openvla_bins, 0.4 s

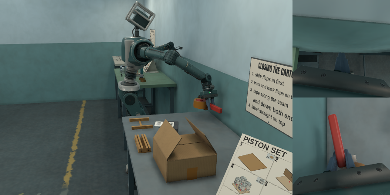R 445 73 1733, 15 98 -11, -93 10 -35, 22. L 327 -318 2449, 50 84 23, -3 28 -96, 0. Base. Camera 667, -1 -96 -28

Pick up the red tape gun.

99 60 145 128 95 117 0 128 128 128 128 128 128 0 128 128 128
